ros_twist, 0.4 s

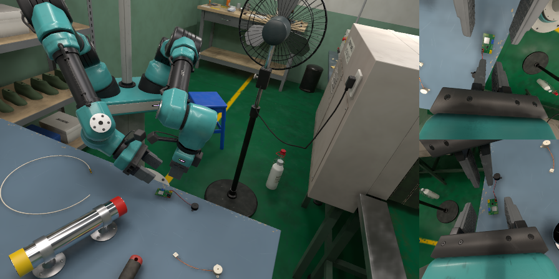R 737 -104 91, 51 70 -50, 81 -59 -1, 56. L 776 -43 102, -15 -20 -97, -79 61 -1, 15. Camera 1316 -299 630, -70 45 -55, 46 88 14

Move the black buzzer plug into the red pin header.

right_twist: {linear: {x: -0.001, y: -0.004, z: 0.004}, angular: {x: 0.00, y: 0.00, z: 0.00}}
right_gripper: {position: 0.056}
left_twist: {linear: {x: -0.001, y: 0.001, z: 0.003}, angular: {x: 0.00, y: 0.00, z: 0.00}}
left_gripper: {position: 0.015}
